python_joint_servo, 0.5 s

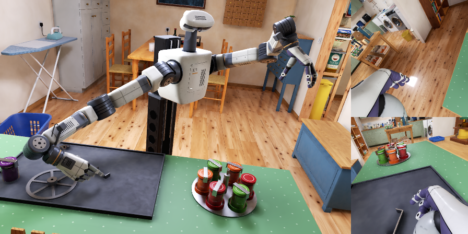R joints -29 67 54 30 108 -114 -58, 176 -693 52, -9 70 -71, 99 13 0, 53, tips 15 0 124, 15 93 125, 7 43 74, -10 40 66, -21 39 59. L joints 110 6 -71 65 68 -98 55, 629 -19 415, 0 0 -100, -100 0 0, 96, tips 15 12 123, 21 -106 124, 4 -106 125, -13 -107 122, -28 -104 102. Torso joints 616. Base. Camera 920 -1146 684, -57 71 -42, 75 65 9
right.servo_j([-0.502, 1.164, 0.946, 0.521, 1.883, -1.988, -1.019])
right.gripper.move(0.053)
right.move_thumb(0.015, 0.000, 0.124)
right.move_index(0.015, 0.093, 0.125)
right.move_middle(0.007, 0.043, 0.074)
right.move_ring(-0.010, 0.040, 0.066)
right.move_little(-0.021, 0.039, 0.059)
left.servo_j([1.928, 0.112, -1.244, 1.137, 1.184, -1.704, 0.953])
left.gripper.move(0.096)
left.move_thumb(0.015, 0.012, 0.123)
left.move_index(0.021, -0.106, 0.124)
left.move_middle(0.004, -0.106, 0.125)
left.move_ring(-0.013, -0.107, 0.122)
left.move_little(-0.028, -0.104, 0.102)
torso.move(0.616)
base.move(0.000, 0.000, 0.000)

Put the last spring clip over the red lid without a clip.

right.servo_j([-0.635, 1.020, 0.979, 0.781, 1.956, -1.886, -0.946])
right.move_middle(0.007, 0.044, 0.074)
left.servo_j([1.926, 0.111, -1.245, 1.135, 1.184, -1.703, 0.952])
